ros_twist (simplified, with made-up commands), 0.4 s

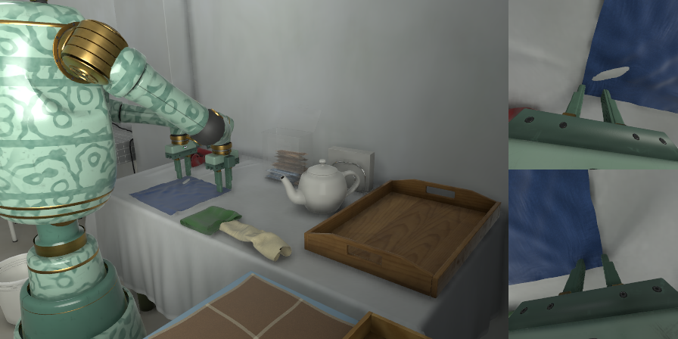R 517 -77 16, 0 0 -100, 100 0 0, 31. L 519 147 16, 0 -1 -100, -100 -1 0, 31. Base. Camera -338 -1048 495, 68 66 -31, 68 -73 -5

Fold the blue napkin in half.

right_twist: {linear: {x: 0.000, y: 0.000, z: -0.011}, angular: {x: 0.00, y: 0.00, z: -0.04}}
right_gripper: {position: 0.031}
left_twist: {linear: {x: 0.000, y: -0.001, z: -0.011}, angular: {x: 0.00, y: 0.00, z: -0.03}}
left_gripper: {position: 0.031}
cmd_vel: {linear: {x: 0.000, y: 0.000}, angular: {z: 0.000}}
